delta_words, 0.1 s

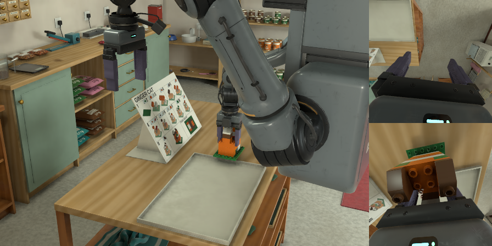R 184 741 1602, 0 100 0, 91 0 -40, 63. L -136 298 991, 0 100 0, -53 0 -85, 94. Base. Camera 831, 0 38 92, 100 0 0

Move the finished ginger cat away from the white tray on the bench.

R right 21 up 1 away 36 tipaway 0 close 10 L right 0 B500500500
